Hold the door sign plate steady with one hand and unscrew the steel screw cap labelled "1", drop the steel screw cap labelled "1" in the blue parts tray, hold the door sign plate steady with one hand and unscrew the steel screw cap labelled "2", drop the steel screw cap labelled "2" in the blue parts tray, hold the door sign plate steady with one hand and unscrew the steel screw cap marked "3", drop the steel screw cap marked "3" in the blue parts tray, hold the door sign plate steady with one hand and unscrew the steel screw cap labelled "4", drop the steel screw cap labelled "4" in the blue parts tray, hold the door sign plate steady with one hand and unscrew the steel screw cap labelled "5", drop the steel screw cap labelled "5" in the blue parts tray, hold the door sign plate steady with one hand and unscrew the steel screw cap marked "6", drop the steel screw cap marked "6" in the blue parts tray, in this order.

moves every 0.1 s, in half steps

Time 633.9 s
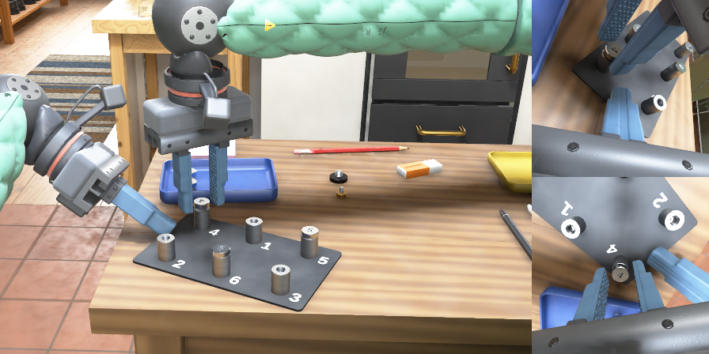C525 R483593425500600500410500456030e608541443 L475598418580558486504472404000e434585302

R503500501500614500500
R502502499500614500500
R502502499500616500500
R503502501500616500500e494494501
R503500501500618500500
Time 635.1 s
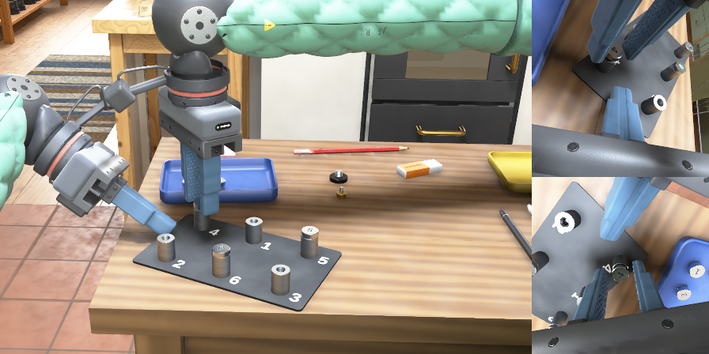C525 R483593425500600500446500584030e608541443 L475598418580558486504472404000e434585302

hold
hold
hold
hold
R502500499501476502500
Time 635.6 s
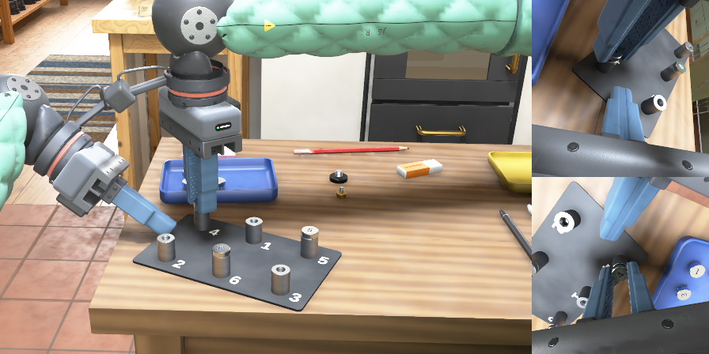C525 R483593425500600500444500583018e608541443 L475598418580558486504472404000e434585302

R502500499501432502500
R502500499500398500500e493498499
R502500499500384500500
R502500499500384500500
R502500499500386500500e496494500
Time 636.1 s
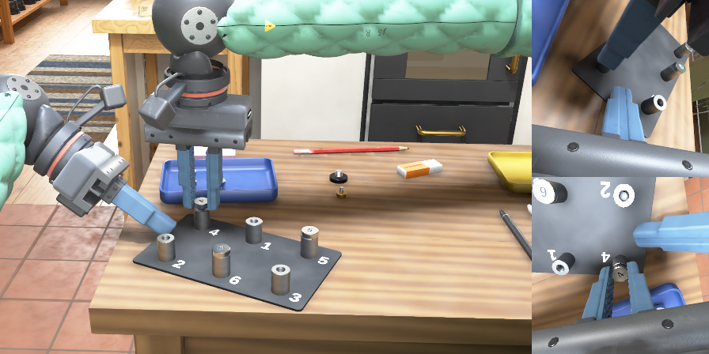C525 R483593425500600500401500516018e608541443 L475598418580558486504472404000e434585302

R502500499500384500500
R503500501500384500500
R503500501500384500500
R503500501500386500500
R503500501500384500500e496494500
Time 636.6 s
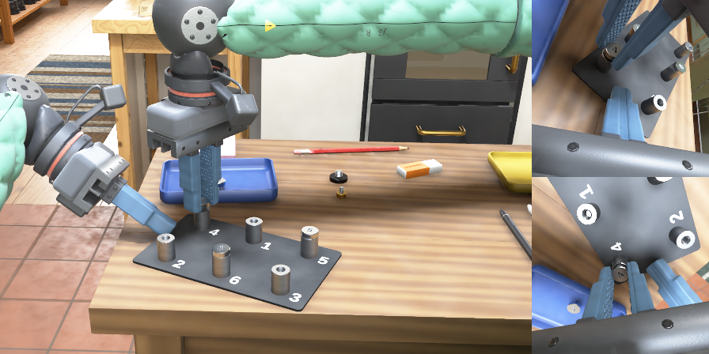C525 R483593425500600500444500417018e608541443 L475598418580558487504472404000e434585302

R503500501500384500500
R503500501500382500500
R503500501500386500500
R503500501500386500500
R503500501500386500500e494492501
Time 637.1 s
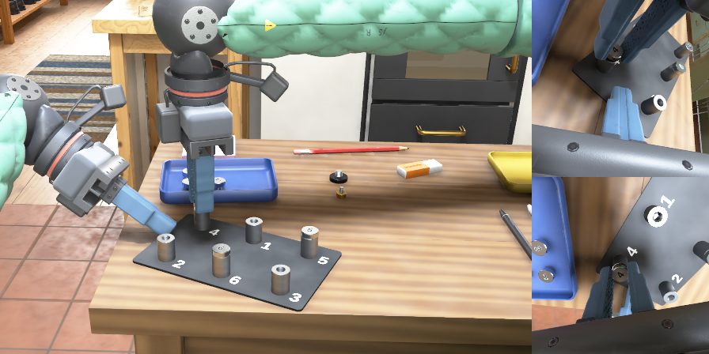C525 R483593425500600500544500410018e608541443 L475598418580558487504472404000e434585302

R503500501500384500500
R503500501500386500500
R503500501500384500500
R503500501500382500500
R503500501500382500500e496494500
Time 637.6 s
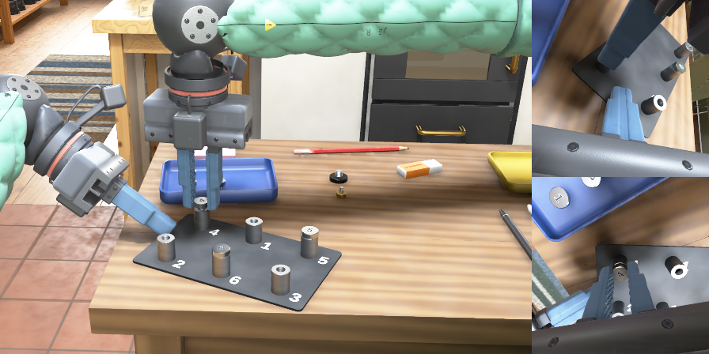C525 R483593425500600500600500494018e608541443 L475598418580558486504472404000e434585302

R503500501500384500500
R503500501500386500500
R503500501500384500500
R503500501501386502500e494494501
R503500501501386502500
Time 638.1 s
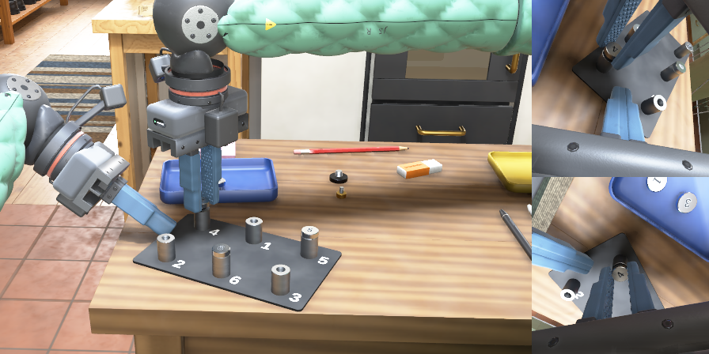C525 R483593425500600500556500583018e608541443 L475598418580558486504472404000e434585302

R503500501500410500515
R503500501500452500512
hold
hold
R502502499500526500500
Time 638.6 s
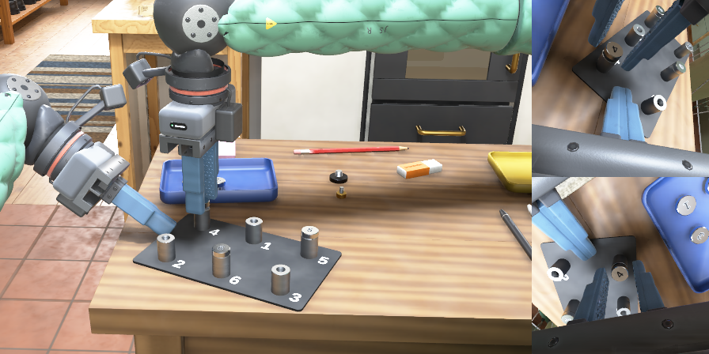C525 R483593425500600500530500596030e608541443 L475598418580558486504472404000e434585302

R502502499500570500500
R502500499500602500500
R503500501500614500500e496494500
R503500501500616500500
R503502501500616500500
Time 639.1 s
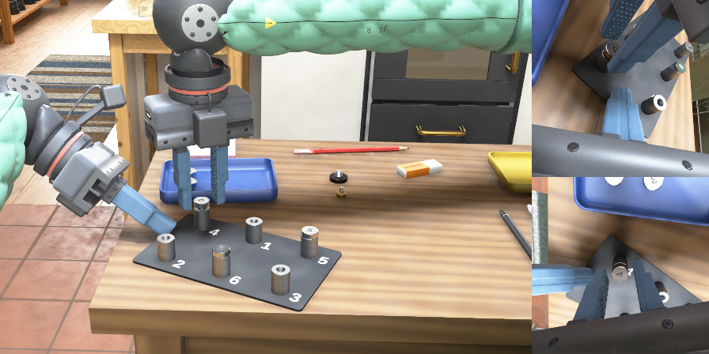C525 R483593425500600500594500534030e608540443 L475598418580558486504472404000e434585302

R502502499500616500500
R502502499500616500500e494496501
R503500501500616500500
R503500501501614502500
R503502501501614502500
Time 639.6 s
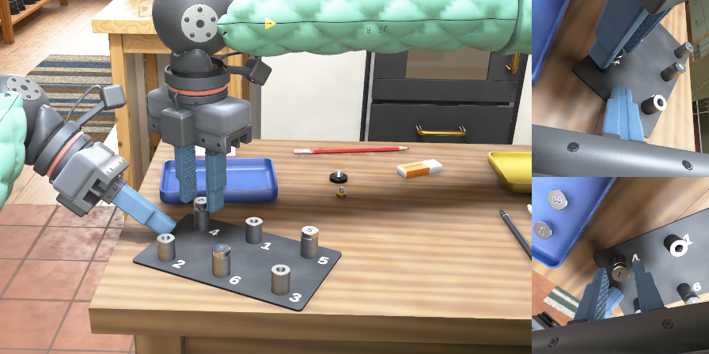C525 R483593425500600500577500436030e608541443 L475598418580558486504472404000e434585302

R502502499500616500500e491496500
R502502499500616500500
R502500499500614500500
R503502501500616500500
R503500501501614502500e496496500
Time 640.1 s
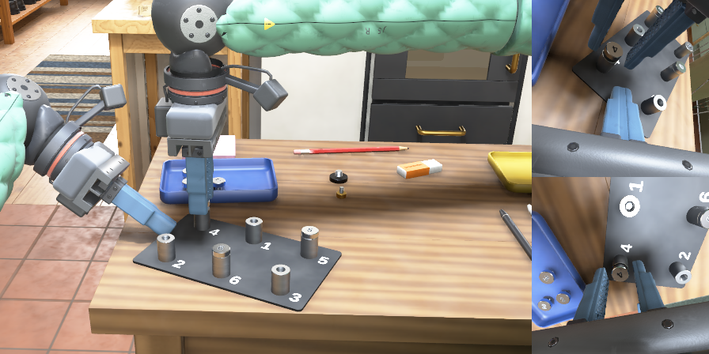C525 R483593425500600500483500402030e607541443 L475598418580558486504472404000e434585302

R503502501501616502500
R503500501500614500500
R502502499498614501500
R502500499500614500500e496496500
R503502501500616500500
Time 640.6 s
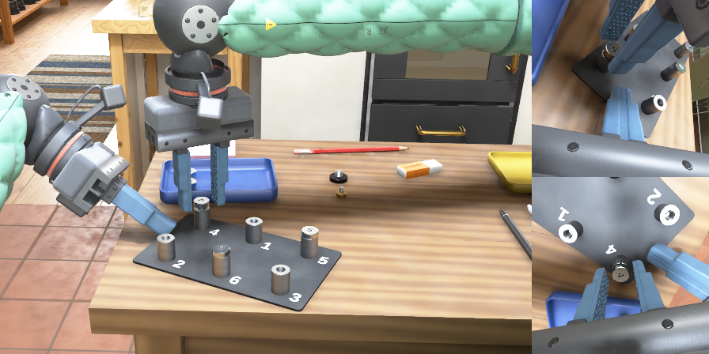C525 R483593425500600500406500465030e608541443 L475598418580558486504472404000e434585302

R501500502500616500500
R503502501500614500500
R502500499500614500500e494494501
R502502499500616500500
R503500501500614500500
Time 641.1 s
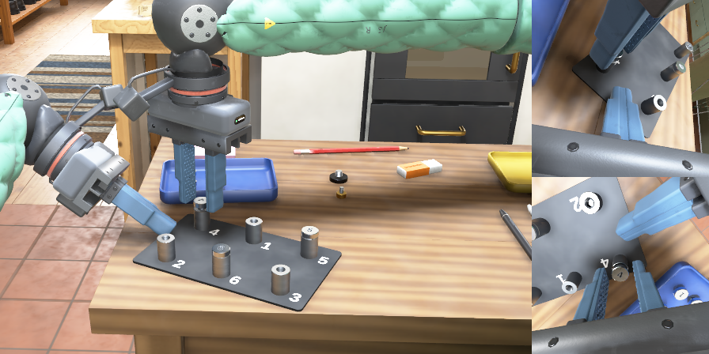C525 R482593425500600500423500564030e608540443 L475598418580558486504472404000e434585302

R503502501500590500500
R503502501500544500500
hold
hold
R502500499500500500471
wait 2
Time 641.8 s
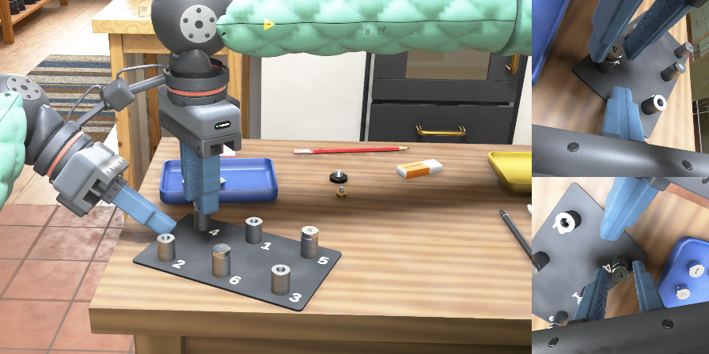C525 R482593425500600500446500584030e607541443 L475598418580558486504472404000e434585302

hold
hold
hold
R503502501501492502500
R503502501500454500500
